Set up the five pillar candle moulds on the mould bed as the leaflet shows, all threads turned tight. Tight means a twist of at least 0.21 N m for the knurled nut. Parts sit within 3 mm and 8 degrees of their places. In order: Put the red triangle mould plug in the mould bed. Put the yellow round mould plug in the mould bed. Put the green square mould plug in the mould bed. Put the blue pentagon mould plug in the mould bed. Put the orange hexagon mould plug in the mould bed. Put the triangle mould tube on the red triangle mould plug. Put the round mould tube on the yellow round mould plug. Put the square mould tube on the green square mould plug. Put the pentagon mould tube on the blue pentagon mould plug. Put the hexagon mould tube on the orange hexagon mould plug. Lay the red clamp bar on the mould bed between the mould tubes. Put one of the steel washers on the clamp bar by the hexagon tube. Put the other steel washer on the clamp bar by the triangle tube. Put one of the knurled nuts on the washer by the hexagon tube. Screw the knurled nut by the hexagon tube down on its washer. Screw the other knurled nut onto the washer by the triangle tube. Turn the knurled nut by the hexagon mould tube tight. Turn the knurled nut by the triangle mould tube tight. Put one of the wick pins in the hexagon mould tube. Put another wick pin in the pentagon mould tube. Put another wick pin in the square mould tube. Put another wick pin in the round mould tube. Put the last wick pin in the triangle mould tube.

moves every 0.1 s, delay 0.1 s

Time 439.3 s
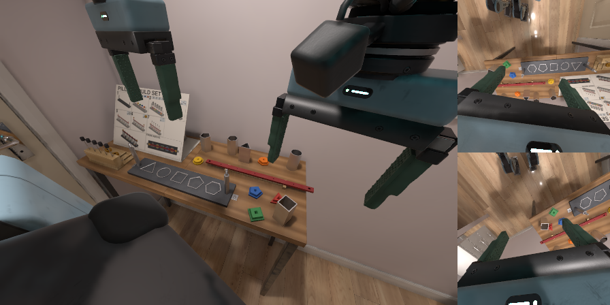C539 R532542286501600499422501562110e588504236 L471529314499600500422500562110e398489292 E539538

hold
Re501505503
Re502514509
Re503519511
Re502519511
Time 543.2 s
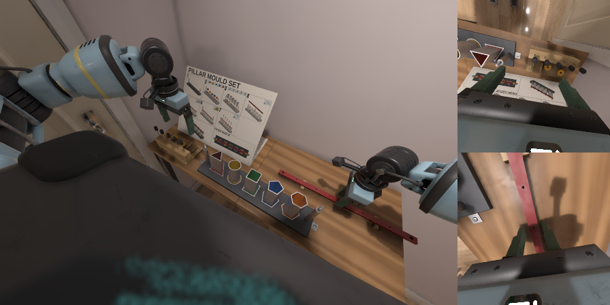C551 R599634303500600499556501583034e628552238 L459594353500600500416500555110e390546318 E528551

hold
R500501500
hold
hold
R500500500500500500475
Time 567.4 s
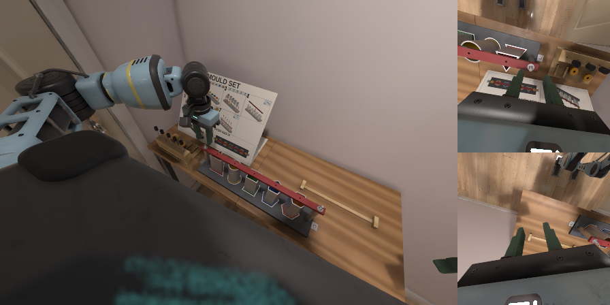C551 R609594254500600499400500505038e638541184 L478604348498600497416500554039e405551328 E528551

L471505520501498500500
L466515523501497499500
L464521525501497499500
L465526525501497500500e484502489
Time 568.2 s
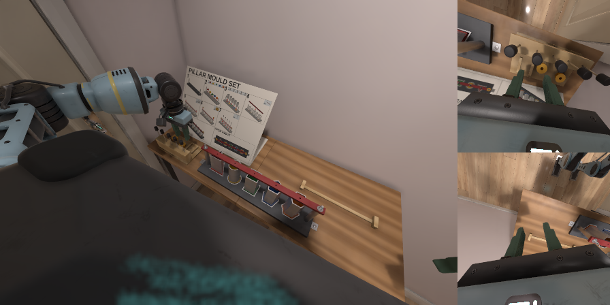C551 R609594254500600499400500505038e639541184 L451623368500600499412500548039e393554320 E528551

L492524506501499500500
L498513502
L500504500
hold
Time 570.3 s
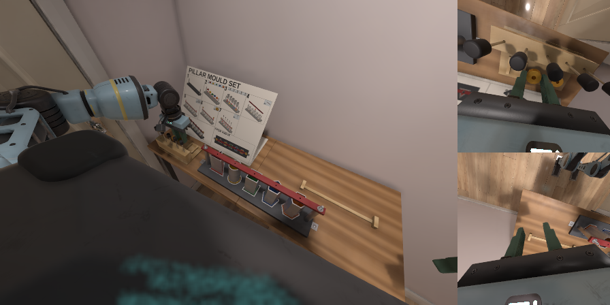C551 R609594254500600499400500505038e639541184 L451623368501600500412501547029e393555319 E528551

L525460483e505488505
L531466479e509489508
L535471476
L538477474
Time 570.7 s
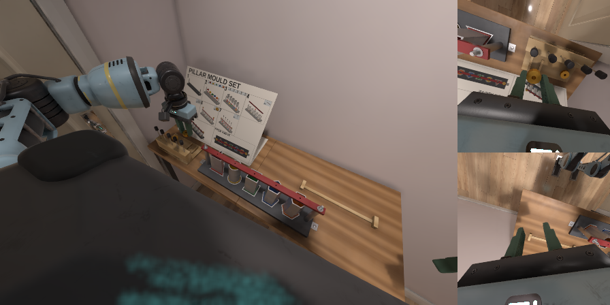C551 R609594254500600498400500505038e639541184 L464607359500600500412500547029e396550322 E528551

L539480473500501500500
L540485472
L541487471
L542489471e532496516
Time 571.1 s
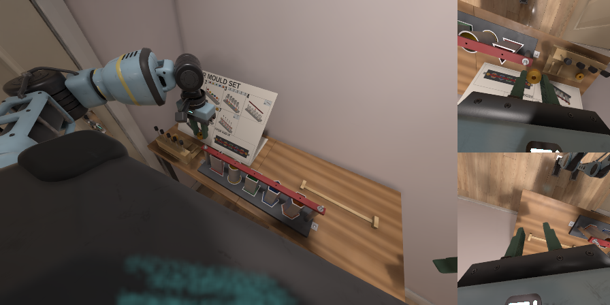C551 R609594254500600499400500505038e639541184 L482600346500600500412500548029e407550329 E528551

L542492471e535495515
L542494471e538497514
L542495471
L542497470
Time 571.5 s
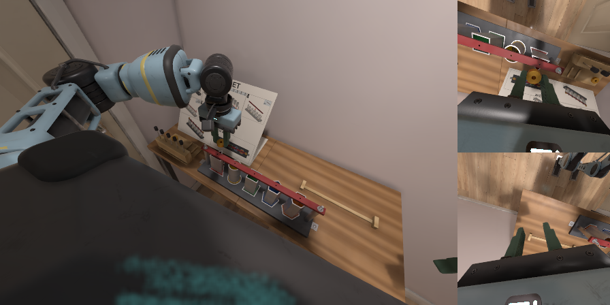C551 R608594254500600498400500505038e638541184 L500597333500600500412500548029e424548335 E528551

L543496470
L542498471
L542500471e547498502
L542501470e548498499
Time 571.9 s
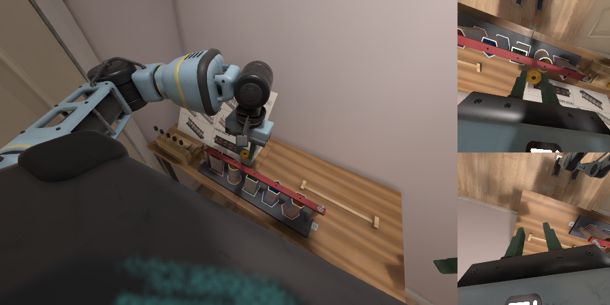C551 R608594254500600499400500505038e639541184 L519596320500600500412500548029e445548338 E528551

L542501470e548499495
L542503470e548501492
L542503471e547501490
L542505471e547502487
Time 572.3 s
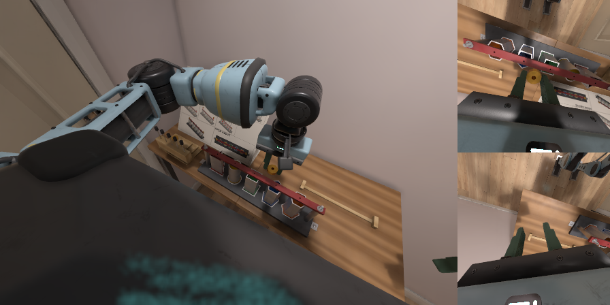C551 R609594254500600498400500505038e639541184 L538597307500600499412500548029e467548335 E528551

L542504471
L542505471500501499500
L541507471
L537507474
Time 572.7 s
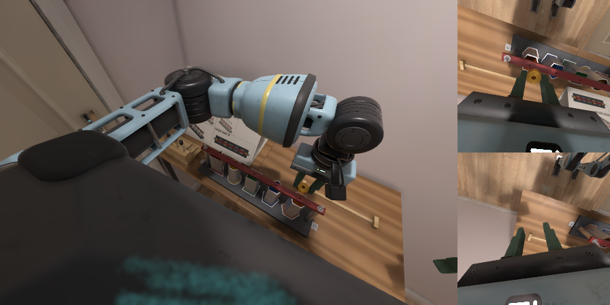C551 R609594254500600499400500505038e639541184 L557599294500600499412501548029e487549326 E528551

L529506480
L519507487
L509508494
L503507498
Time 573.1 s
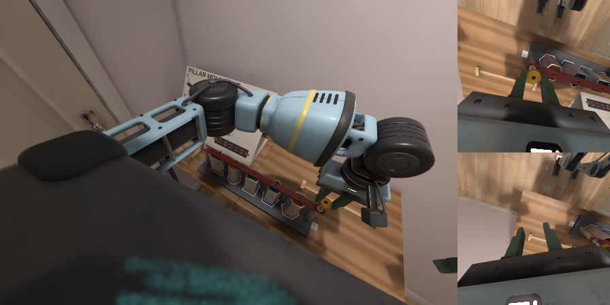C551 R608594254500600499400500505038e638541184 L566603288500600499412501548029e496551320 E528551

hold
hold
hold
L499501499
L499503499
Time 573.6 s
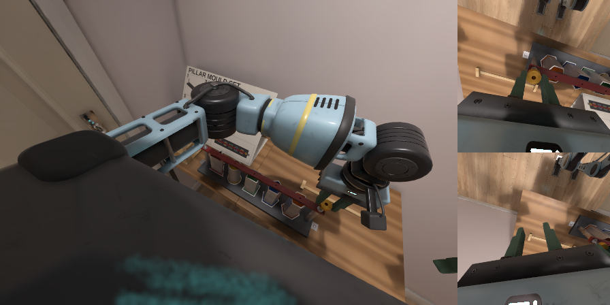C551 R609594254500600499400500505038e639541184 L566604288501600499412501548029e496552320 E528551

L500504499500500501500
L500504500
hold
hold
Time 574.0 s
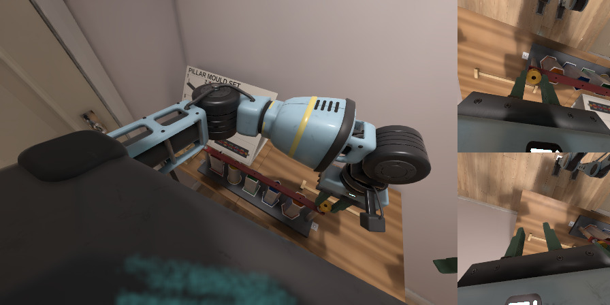C551 R609594254500600499400500505038e639541184 L566605288500600499412500548029e496552319 E528551

L500499501
L500497501e500495501
L500499501e500496500
L500503500
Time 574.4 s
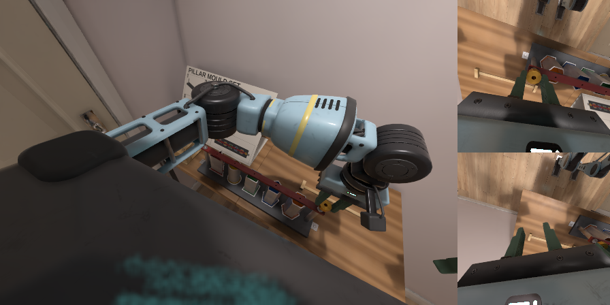C551 R608594254500600499400500505038e638541184 L566604288500600499412500548029e496551319 E528551

L500504500
hold
hold
hold
L500503500
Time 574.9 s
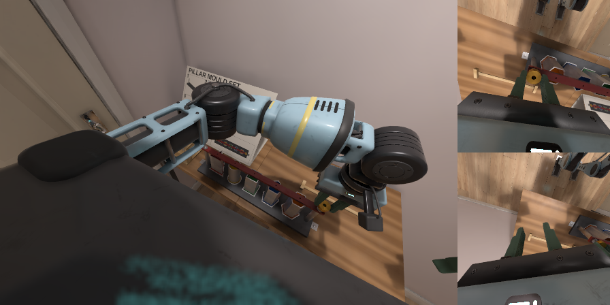C551 R609594254500600499400500505038e639541184 L566605288500600499412500548029e496552319 E528551

L500506500
hold
L500501500
hold
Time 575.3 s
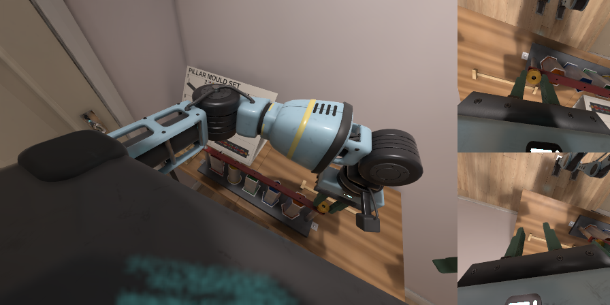C551 R609594254500600499400500505038e639541184 L566607288500600499412500548028e496553319 E528551

hold
L500500500500500500511
hold
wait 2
L499496501
